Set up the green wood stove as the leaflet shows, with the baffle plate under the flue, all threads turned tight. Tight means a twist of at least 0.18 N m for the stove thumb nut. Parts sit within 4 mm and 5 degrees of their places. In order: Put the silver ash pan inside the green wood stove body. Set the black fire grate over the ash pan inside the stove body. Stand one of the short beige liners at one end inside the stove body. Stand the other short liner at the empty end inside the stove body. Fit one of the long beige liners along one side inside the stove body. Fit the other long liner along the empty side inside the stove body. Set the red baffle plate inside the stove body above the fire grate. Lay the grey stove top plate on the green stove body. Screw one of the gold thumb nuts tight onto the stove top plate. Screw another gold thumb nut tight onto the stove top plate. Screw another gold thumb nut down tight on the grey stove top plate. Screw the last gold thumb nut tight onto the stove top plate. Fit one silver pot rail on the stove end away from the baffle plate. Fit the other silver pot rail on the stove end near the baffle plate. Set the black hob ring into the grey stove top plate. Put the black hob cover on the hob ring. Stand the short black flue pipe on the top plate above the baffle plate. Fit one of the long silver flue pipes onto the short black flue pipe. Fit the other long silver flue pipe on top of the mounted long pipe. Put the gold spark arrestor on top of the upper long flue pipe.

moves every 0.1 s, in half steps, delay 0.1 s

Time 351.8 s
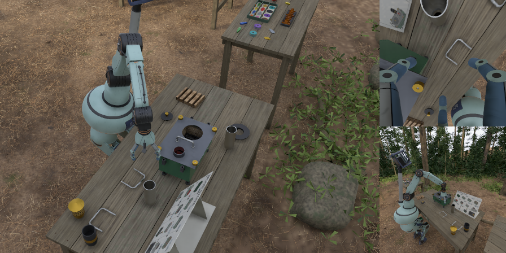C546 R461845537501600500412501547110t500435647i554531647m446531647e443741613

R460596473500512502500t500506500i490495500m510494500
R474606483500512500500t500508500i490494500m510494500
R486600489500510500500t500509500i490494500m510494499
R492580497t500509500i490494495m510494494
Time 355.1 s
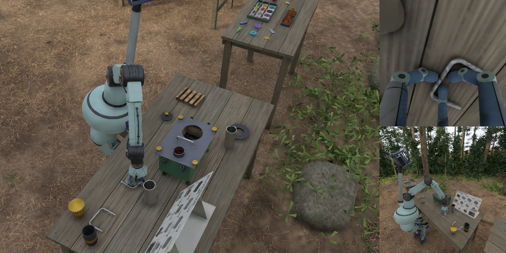C546 R453894530500600500417500556021t500482632i516510632m484509632e447765586

Rt500503500
Rt500503501i496498501m504498501
Rt500504501i497498501m504498501
Ri496497500m504498500
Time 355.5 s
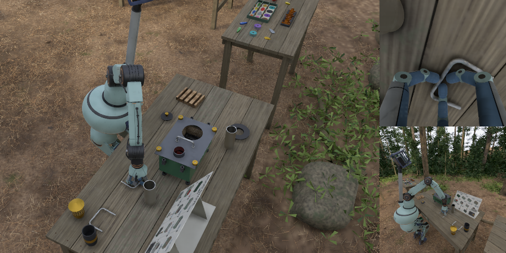C546 R453894530500600500417500556014t500485632i513508632m488507632e447765586

Rt500499500i496497500m504497500
Ri496497500m504497500
Ri496497500m504497500
Rt500499500i496497500m504497500
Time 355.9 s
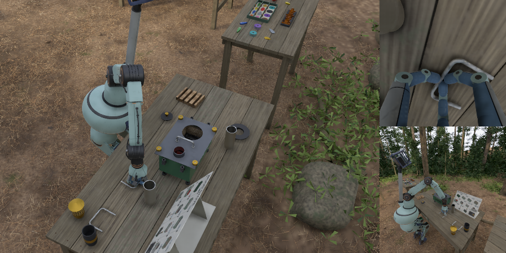C546 R453894530500600500417500556008t500485633i509506633m492506633e447765586

Ri496497500m504497500
Rt500503499i498498498m502498498
Ri498499497
R500502498t500505498i497499497m503498497
R500494500
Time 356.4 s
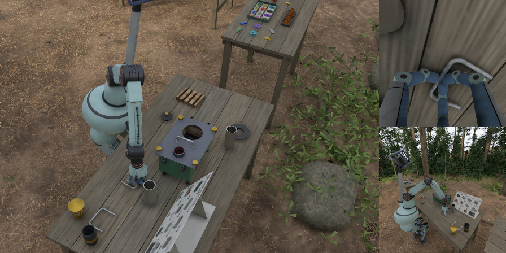C546 R453894530500600500417500556005t500485633i507504633m494504633e447765586

R498484502
R498472502
R495466503
R491464507
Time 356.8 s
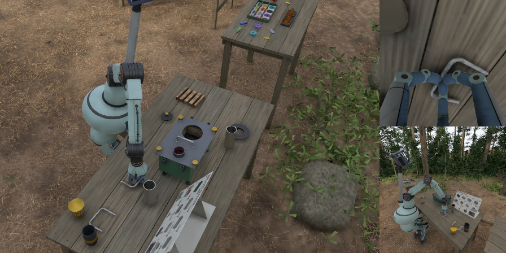C546 R453890531500600500417500556005t500486633i507504633m494505633e446763588

R486464508
R484466509
R484470511
R484474511
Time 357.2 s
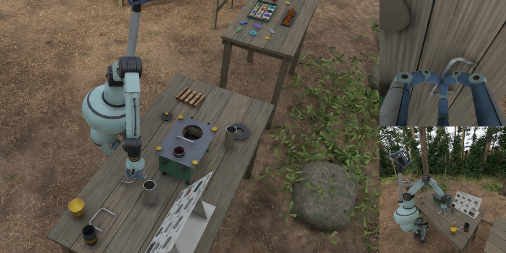C546 R450883532500600500417500556005t500486632i507505633m494505633e444758592

R486482510
R491488507
R495494503
R498498502
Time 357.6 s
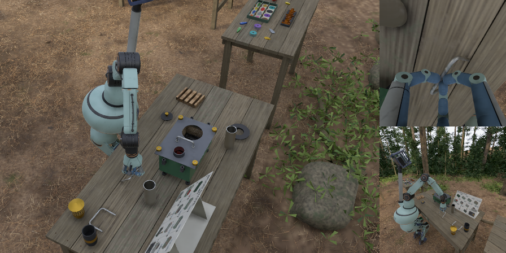C546 R447879534500600500417500556005t500486632i507505633m494505633e443754595

hold
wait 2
Rt500504497i494496495m506495495
R500496500t500507496i490494492m509493492
R500486500t500508495i489493491m511492491
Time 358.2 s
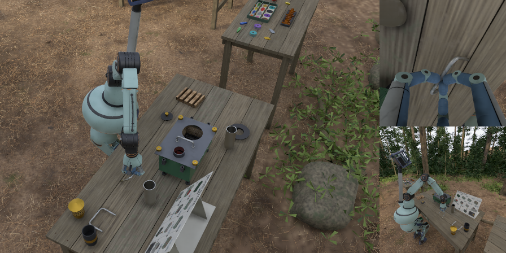C546 R447879534500600500417500556005t500486632i507505633m494505633e442754595

R500470500500498500500
R502440502505484497500
R504412511511468494500
R510398524514458492500
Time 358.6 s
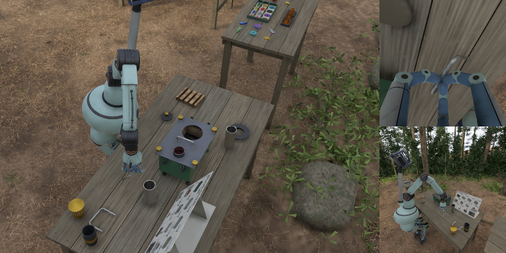C546 R447872535501600501415500552004t500486632i507504633m494505633e441751598

R518392536514454490500
R525404553514454488500
R531410566515452486500
R538422576513452484500
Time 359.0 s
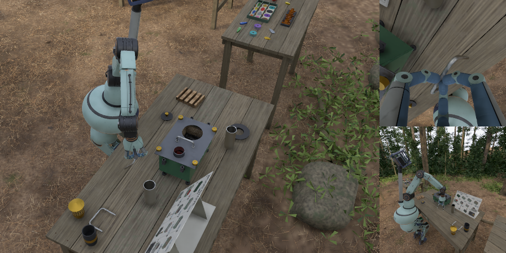C546 R451850543506599512403503522003t500486632i506504633m495504633e439743609

R544432583513452484500
R552442586513452482500
R558448587514454480500
R566456585512454480500
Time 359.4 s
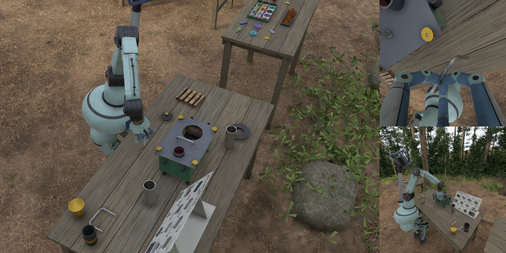C546 R460835560511597523402515487003t500486632i506504633m495504633e439736623

R575460580512452478500
R583466573510454475500
R592468567511454473500
R600470558509454471500
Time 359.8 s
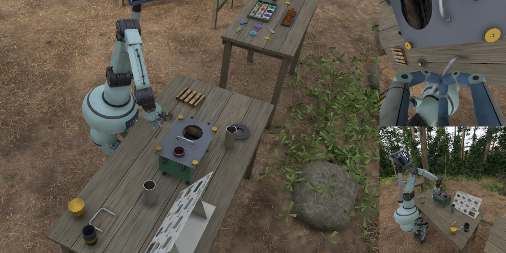C546 R476826578516592535415531457003t500486632i506504633m495504633e440733631

R601472548509456469500
R607474539507458469500
R612474532507460469500
R615478526507466473500
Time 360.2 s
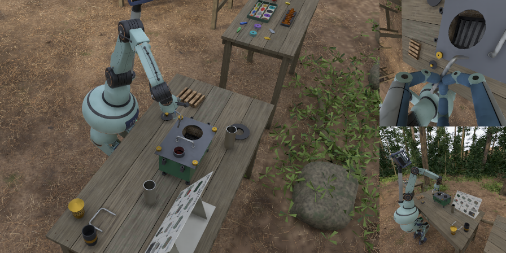C546 R497819589521586546442549435003t500486632i506504633m495504633e444735631

R612486521504474476500
R599500517503484484500
R575514513
R543520508
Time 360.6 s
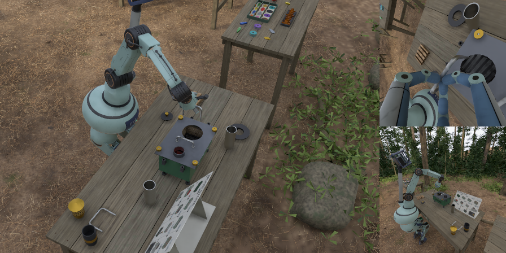C546 R522816594524581553466559427003t500486632i506504633m495504633e454741624

R522520504
R508514501
hold
hold
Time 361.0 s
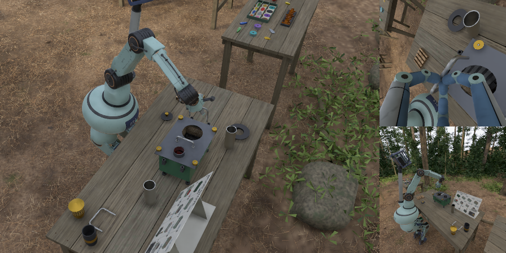C546 R527820595525581554466559427003t500486632i506504633m495504633e456742623

hold
R504506511504500501500
R510514524508498501500
R515520533512498502500
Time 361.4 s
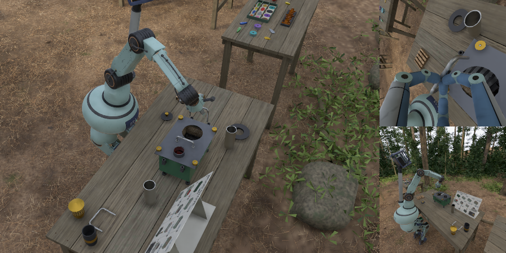C546 R528821598524579556466561428003t500486632i506504633m495504633e457743623

R516526537512498502500
R511532528
R507536516502500498500
R503534507
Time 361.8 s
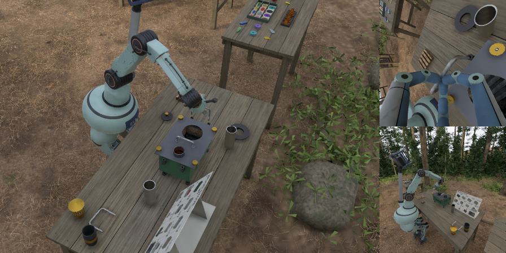C546 R530827604523576560466564431003t500486632i506504633m495504633e459744622

R500530502
R500524500
R500520500
R500524500
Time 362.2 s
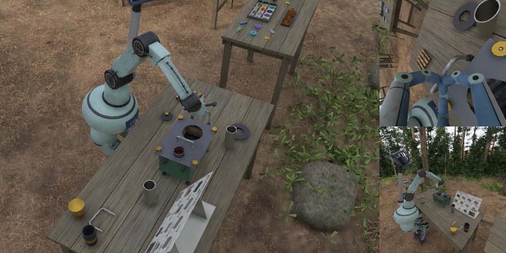C546 R530833604523576560466565432003t500486632i506504633m495504633e461746621

R500528500
R500522500
R500514500
R500506500
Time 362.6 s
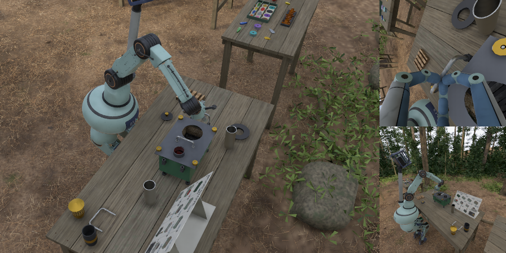C546 R530838604523576561466565432003t500486632i506504633m495504633e462747620

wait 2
R500500500m510493491
Rt500504497i495497494m504496494
Rt500497500i506502498m494502498
Rt500492501i513507500m486506500
Rt500490501m486507501
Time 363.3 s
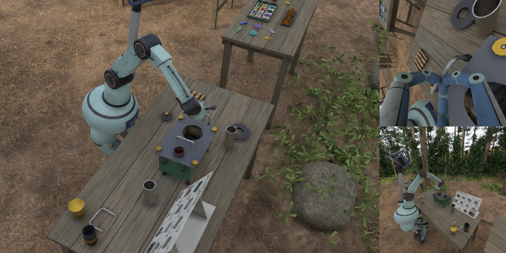C546 R530839604523576560466565432004t500486632i507505632m494505632e463747619

Ri510506501m489506501
Rt500497500i505503501
Ri502501500m498501500
R500498500
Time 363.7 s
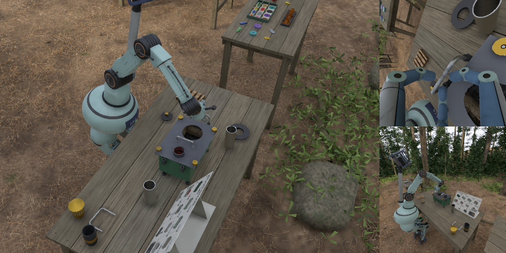C546 R530839604523576560466565432030t500476633i519511632m480511632e463747619

R499488496
R495474491
R495458485
R489446480500498500500
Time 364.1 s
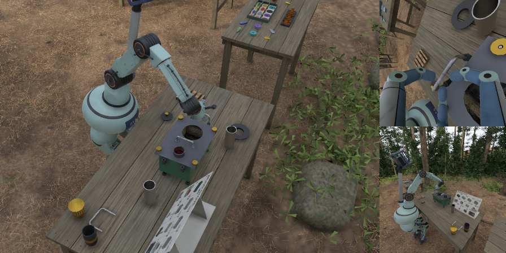C546 R530836603524576560466565432031t500476633i520512632m480512633e462747620

R476438465494492497500
R456444452487484494500
R436470436481478491500
R422500422479476490500
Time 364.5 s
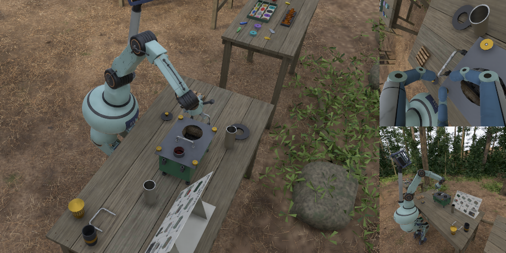C546 R523823594522579557474561425031t500476633i520512632m480512633e456743620

R417520417479474490500
R415526416479472490500
R415528418479472492500
R413528418477472494500
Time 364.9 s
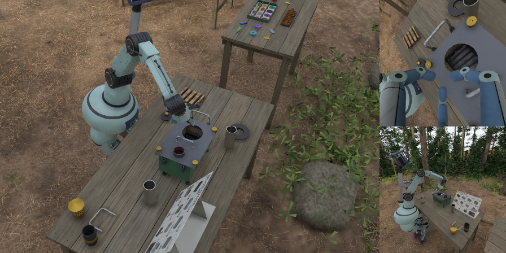C546 R507826578519585549492551415031t500476633i520512632m480512633e453743617

R415528418479472494500
R415528416479472494500
R415528416479470494500
R415530418478470496500
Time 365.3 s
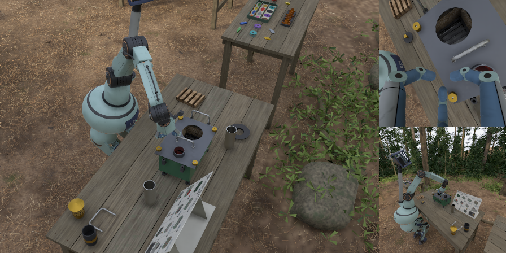C546 R488832560515591539513537408031t500476633i520512632m480512633e448745611

R415530416480470499500
R415528414480470499500
R415528416480470499500
R415530418480468499500
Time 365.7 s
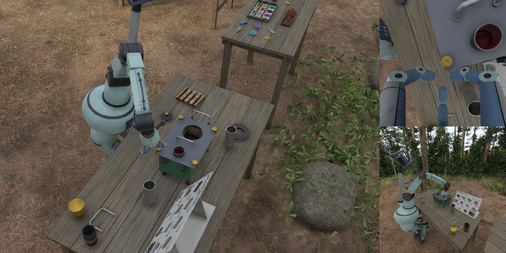C546 R470838541510595528534523409031t500476633i520512632m480512633e444748603

R415530416482468501500
R417528417481470503500
R413528416481468503500
R415528416481468503500
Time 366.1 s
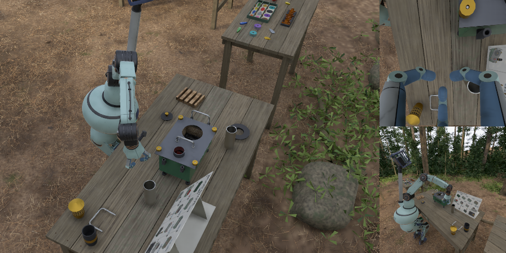C546 R451844523505598517555511417031t500476633i520512632m480512633e439754594

R413530414481468503500
R415530416483468505500
R417530419483468505500
R419534419483470505500
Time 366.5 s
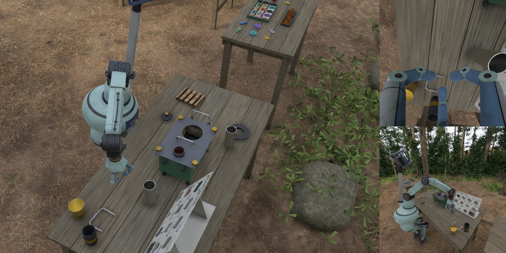C546 R432850505501600505573503432031t500476633i520512632m480512633e432762584

R421542419484470507500
R422552422486474508500
R433572431489484504500
R447588444
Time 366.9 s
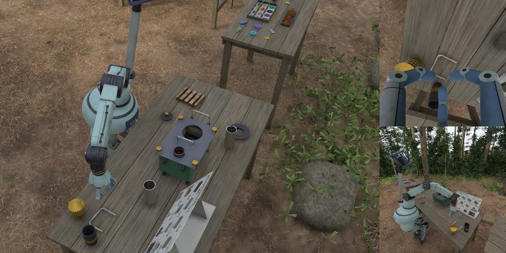C546 R415858487496600495586501449031t500476633i520512632m480512633e423774574

R469580466
R488564486
R499540496
R502522498
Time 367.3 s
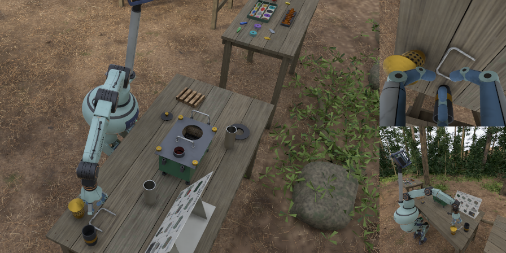C546 R407874479496600493587500451031t500476633i520512632m480512633e418789567

hold
hold
hold
R500518502
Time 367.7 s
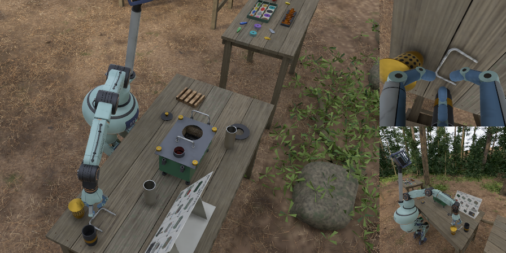C546 R407877479496600492587500451031t500476633i520512632m480512633e418790567

R499536504
R501550504
R501554504
R500546502
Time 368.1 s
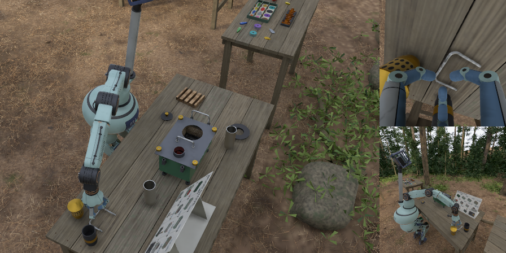C546 R407883480496600492587500451030t500477633i520512632m480512633e419792566

R500538502
R500528500
R500524500
R500516500
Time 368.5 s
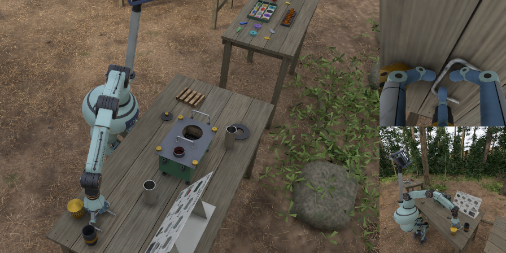C546 R407892480496600492587500451030t500477633i520512632m480512633e419796565

R502508500
hold
R500504500i501500501
hold
Ri501501502
Rt500505500i497499502m504497500
Ri497498501
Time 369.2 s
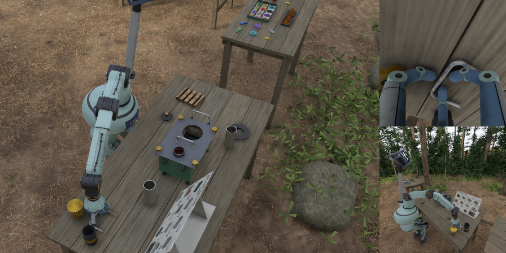C546 R407894480496600492587500451030t500477633i519511631m480512633e419798564

Rt500505500i497498501m504497500
Rt500504500i496498501m505498500
Rt500503500i497498501m505498500
Rt500503500i497498501m505498500
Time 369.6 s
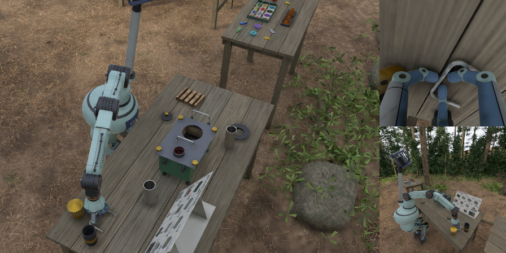C546 R407894480496600492587499451020t500482633i516509632m484509633e419798564

Rt500504500i497498501m505497500
Rt500504500i497498501m504497500
Rt500504500i497498501m505497500
Rt500498500i496498501m505497500
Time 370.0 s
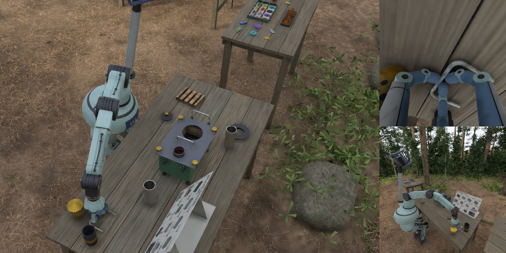C546 R407894480496600492587499451011t500486633i512507632m489506633e419798564

Rt500498500i496498500m505497499
Ri496497500m505496499
Ri496497500
Ri496497500
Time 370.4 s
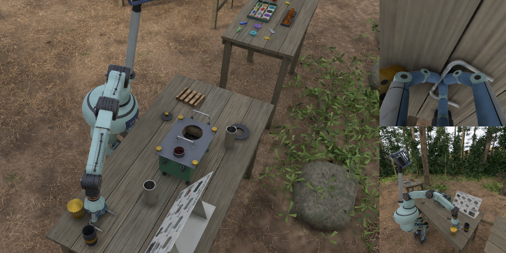C546 R407894480496600492587500451006t500484633i508505632m494504633e419798564

Ri498499500m501499499
Rt500503499i498499498m504497497
hold
R500496502i498499498
R500488500
R502474498t500503498
R507464495
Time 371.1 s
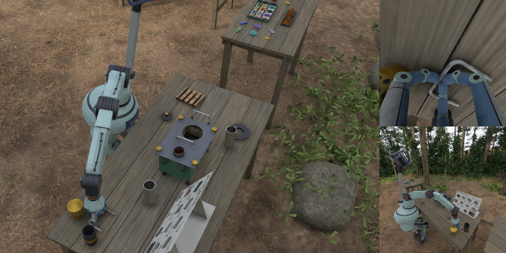C546 R407892480496600492587500451004t500485633i507504632m495504633e419796565

R511462494
R513464494
R514466490i497498498
R516468489
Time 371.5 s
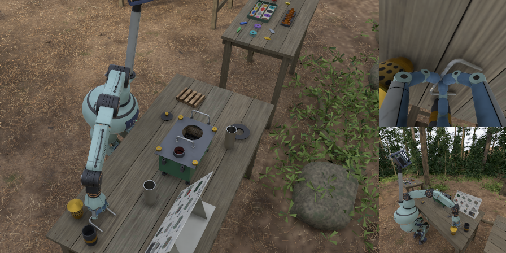C546 R409885479496600492587500451004t500485632i507504633m495504634e420794566

R518476491
R516482493
R509488493
R505494497
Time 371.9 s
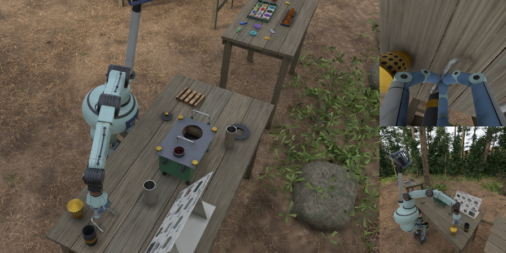C546 R413880477496600492587500451004t500485632i508504633m495504634e421794566

R502496498
hold
hold
hold
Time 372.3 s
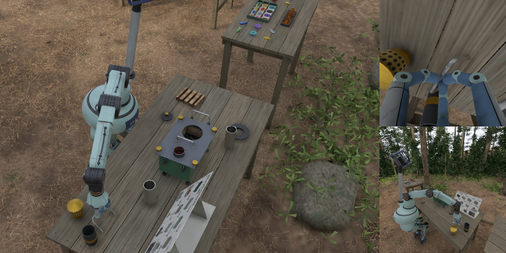C546 R413879477496600492587500451004t500485632i508504633m495504634e421794565

Rt500504498i494497496m506495495
R500498500t500507496i491495493m510493491
R500486500t500509495i489494491m511492489
R502468500500496502500
R507436505497482506500m511492490
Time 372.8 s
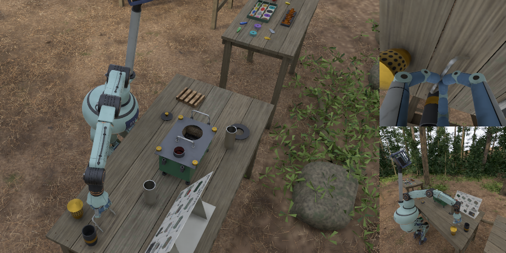C546 R413877477496600492587500451003t500486632i507505632m495504633e421793566

R516410513492468509500
R532398524490458510500
R550402537490454512500
R569410548489450516500
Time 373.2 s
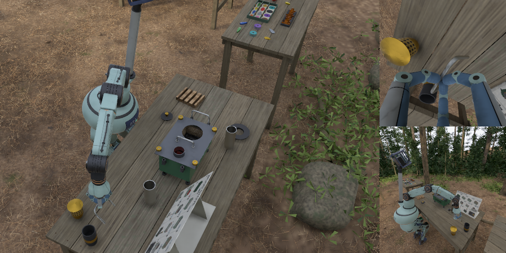C546 R417861479493599486595503470003t500486632i507505632m495504633e425778572

R579424558491450517500
R585440561493452517500
R590450564493452519500
R596458567492452521500
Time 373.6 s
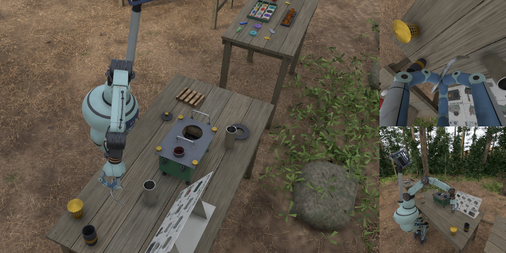C546 R435843492487596473598516510003t500486632i507505632m495504633e438754593

R598462570494452523500
R598466570494452523500
R598468570496454524500
R599468570496454526500
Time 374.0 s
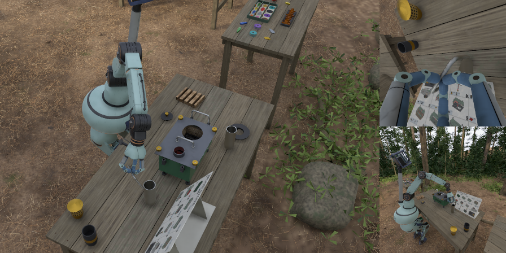C546 R453836505483592464587531539003t500486632i507505632m495504633e444746606

R598468570495454528500
R598470570497456530500
R598470570497458530500
R598468568497460528500
